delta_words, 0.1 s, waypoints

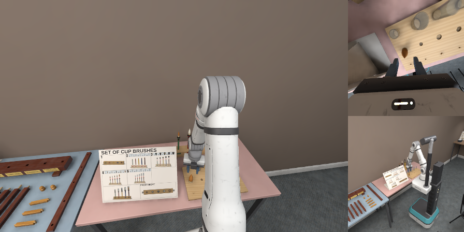R 109 700 463, 0 100 -1, 99 -1 -17, 41. Base. Camera 819, 0 56 83, 100 0 0

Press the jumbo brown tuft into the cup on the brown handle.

R left 2 down 7 near 2 tipleft 1 B499500500
